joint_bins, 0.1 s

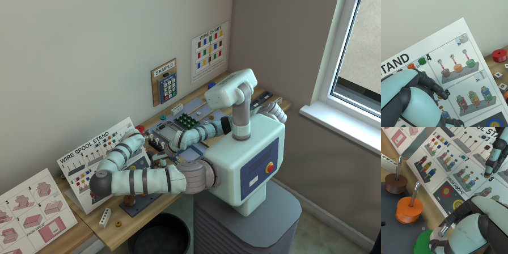R joints 55 14 -61 107 53 -88 90, 381 139 88, -15 27 -95, 87 50 0, 10, tips 13 24 104, 13 55 105, 5 37 55. L joints 75 74 -73 123 67 -69 115, 509 182 176, 5 -30 -95, -99 -17 0, 24, tips 12 -14 105, 13 -65 106, 5 -36 62. Torso joints 243. Base. Camera -566 881 1441, 52 -53 -67, -71 -70 0

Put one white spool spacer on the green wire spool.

126 128 127 127 125 131 127 0 128 128 128 128 128 128 128 128 128 128 128 128 128 128 128 128 76 128 128 128 128 128 128 128 128 128 128 128 128 128
